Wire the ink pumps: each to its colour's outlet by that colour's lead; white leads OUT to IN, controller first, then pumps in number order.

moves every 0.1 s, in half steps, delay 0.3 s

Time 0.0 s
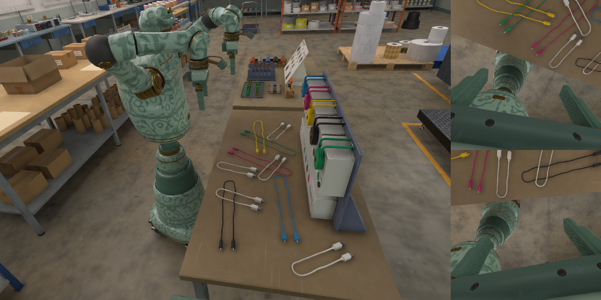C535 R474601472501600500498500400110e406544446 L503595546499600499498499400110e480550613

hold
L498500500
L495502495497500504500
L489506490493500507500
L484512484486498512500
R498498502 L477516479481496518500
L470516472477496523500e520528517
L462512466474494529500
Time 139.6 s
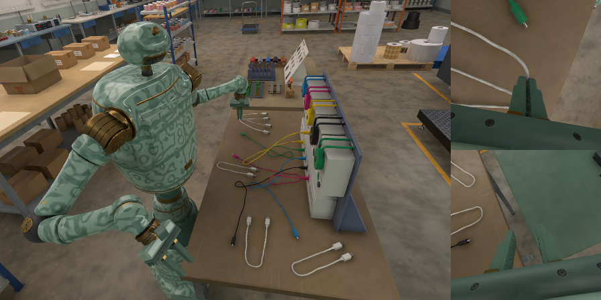C535 R467662344562574473461500408032e363640365 L512687594499600493401500517003e444646582

L475526505e486516474
L488512502502500500500
hold
L500500500
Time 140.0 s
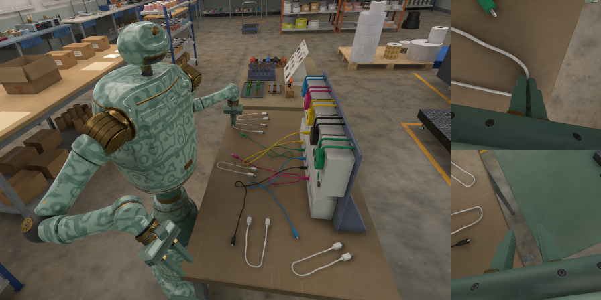C535 R466662344562574473461500408032e363640365 L503697596500600495401501516004e437654572

hold
L500500500500500500529
hold
hold
hold
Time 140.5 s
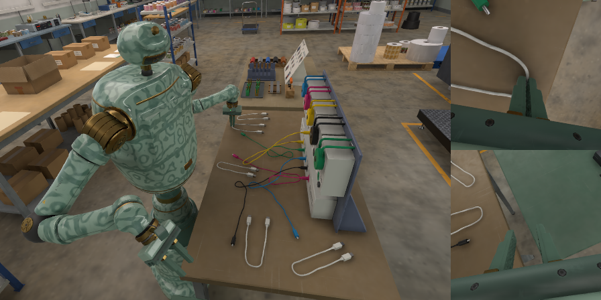C535 R467662344562574473461500408032e363640365 L502698596500600496401500516003e436655570

hold
L500490500
L500476500
L500448502
L501420504
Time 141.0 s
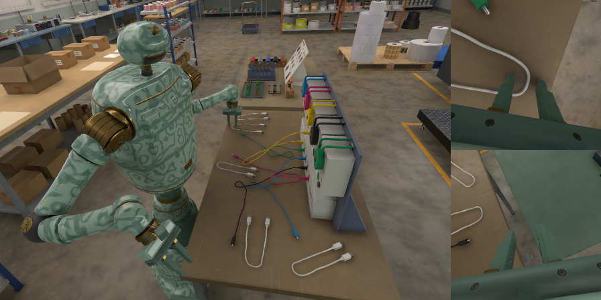C535 R467662344562574473461500408032e363640365 L502698596500600496401500516032e436655570

L501422504
L500446502e495460536
L500470500e500482516
Le501494506
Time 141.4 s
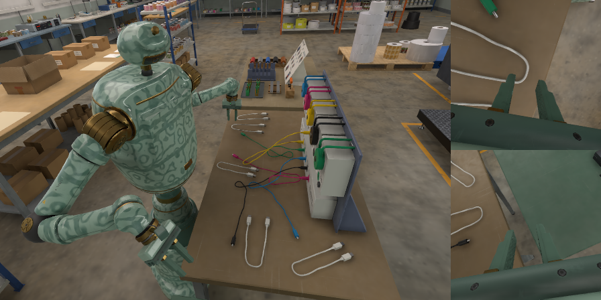C535 R467662344562574473461500408032e363640365 L502686596500600496401500517032e434648577

hold
hold
L497500492500504500500
L493502477498510502500
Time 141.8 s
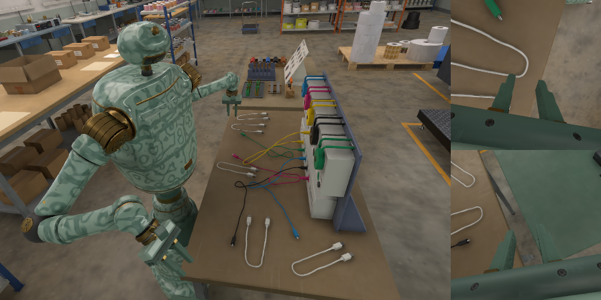C535 R467662344562574473461500408032e363640365 L502681596499600496401500517032e433643582

L485504445492526503500
L478506414486540502500
L471506393483552506500e479502491
L464506384483558508500e486498496
L460506383482562510500e494494503
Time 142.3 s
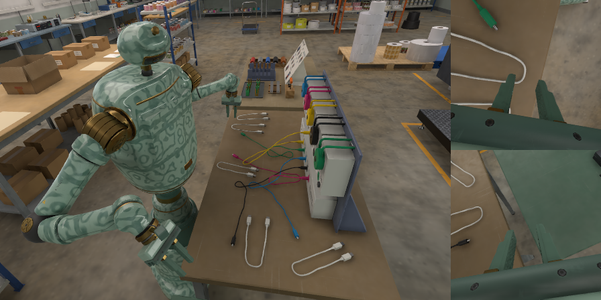C535 R467662344562574473461500408032e363640365 L501681590498600494403500525032e432642581

L457504387482562514500e507490511
L459502391484564516500
L460502397486564516500
L465502406488564516500
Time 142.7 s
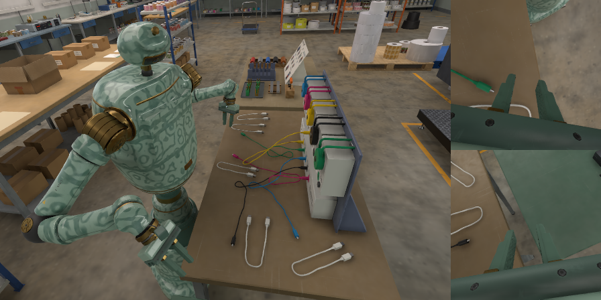C535 R467662344562574473461500408032e363640365 L494683567488598486421500561033e428642580

L472500413487566518500e596478538
L481498423491564519500e623478531
L488498430493564519500e641484514
L500496439495562520500e648492493
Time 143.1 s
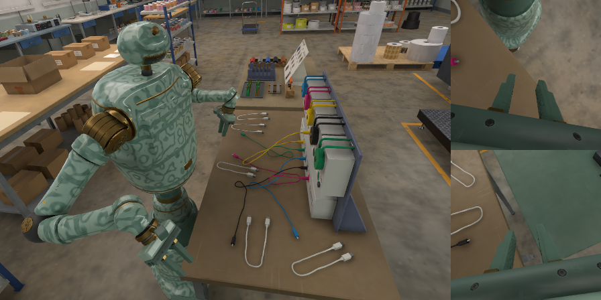C535 R466662344562574473461500408032e363640365 L485684546470595487457499590033e437639586

L511496449499560520500e646502470
L522494457501558518500e634506452
L532494462502554516500e620508440
L543492464504554515500e613504431
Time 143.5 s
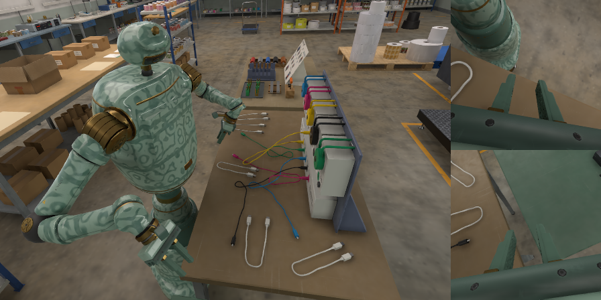C535 R466662344562574473461500408032e363640365 L482684531454589501502500600033e465636589

L556492463506556515500
L565494467508556513500
L565506471509552511500
L558520478507542507500e569482427
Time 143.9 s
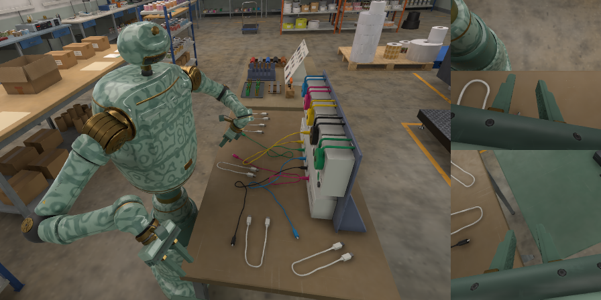C535 R466662344562574473461500408032e363640365 L488683523448582524541500591033e491637577

L536540487505526505500e533500452
L515548496e506516475
L502538500e493518491
L500520500
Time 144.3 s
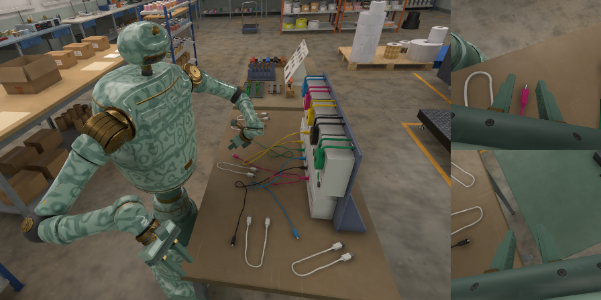C535 R467663344562574473461500408032e363640365 L500684517453575547571500571032e510634560

L500508500
hold
hold
L500502502502498500500
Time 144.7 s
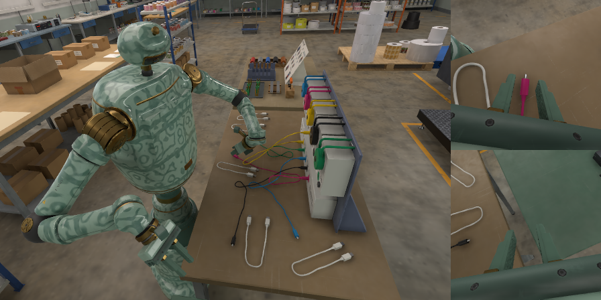C535 R467662344562574473461500408032e363640365 L503692516455574550574500567032e511636557

L499506504506494503500
L497512506507490505500e505498495
L497520506507488507500e503500494
L499522504e499506494
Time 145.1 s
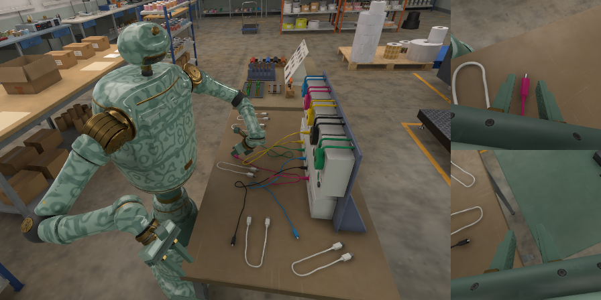C535 R467662344562574473461500408032e363640365 L503693516454574550573500568032e510637557

L498520502e497508495
L498514500500500500500e499504496
L500508500e500500498
hold
